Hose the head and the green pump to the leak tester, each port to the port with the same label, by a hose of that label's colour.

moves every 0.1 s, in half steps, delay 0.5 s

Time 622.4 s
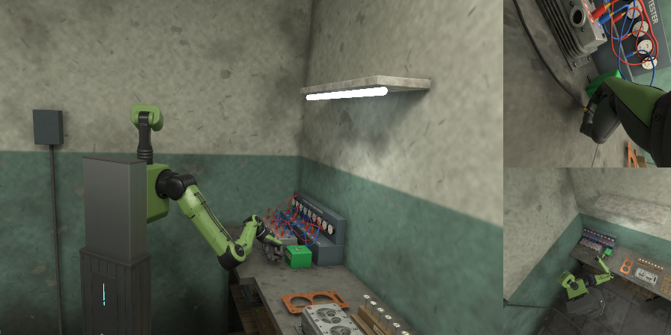C510 R533670616520591463589499546001t517535606i518558607m506546562r490543555e484639552

R543432550538522493500
R520460535531516496500
R507484517517508500500
R502494506
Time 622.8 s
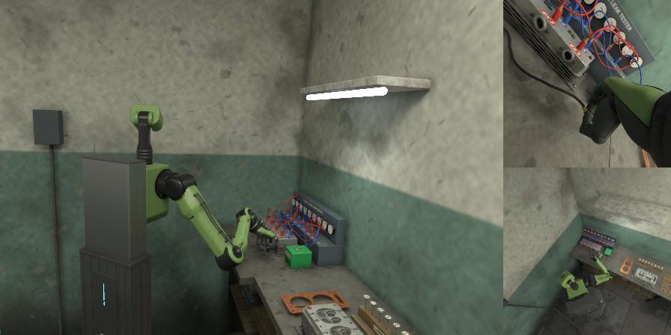C510 R528661630516598491595487530002t518535606i518558607m506545562r490543555e484640558

hold
hold
hold
B500500497
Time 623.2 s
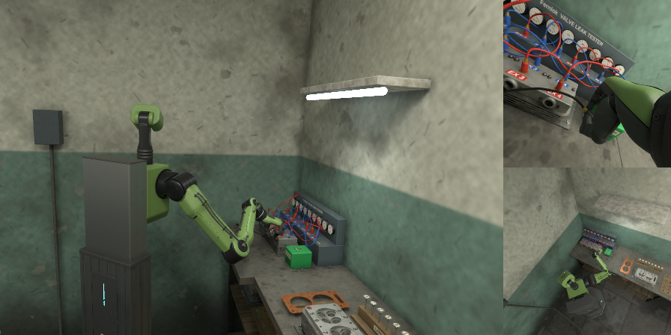C510 R536650640520597513597479511002t518534606i518558607m506545562r490543555e487637564

B500500485
B500500466
R501500497 B500500448
R500500496 B500500438
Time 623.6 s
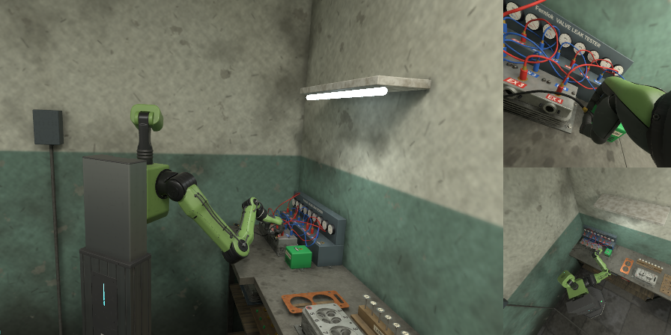C510 R536649640520597514597478511002t518534606i518558607m506545562r490543555e487637564

B500500439
B500500447
B500500464
R499500503 B500500483
